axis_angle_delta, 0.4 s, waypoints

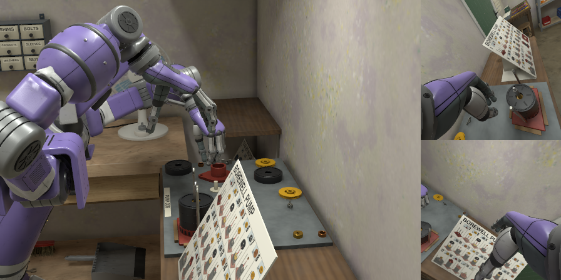R 379 -243 393, 0 0 -100, 100 0 0, 96, tips 15 -12 123, 21 106 124, 4 106 125, -13 107 122. L 459 77 196, 0 0 -100, -56 83 0, 12, tips 15 -33 125, 24 -60 126, 7 -60 126, -10 -40 66. Base. Camera 344 -1233 707, 9 94 -33, 99 -10 -3

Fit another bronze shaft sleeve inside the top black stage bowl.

right position: 0.0 0.0 0.0
left position: 2.4 3.5 -1.7; rotation: 0.00 -0.01 -1.00 7.6; gripper: 3.1; thumb: 0.0 1.0 0.0; index: 0.0 -1.0 0.0; middle: 0.0 -0.9 0.0; ring: 0.0 0.0 0.0
base: 0.0 0.0 0.0
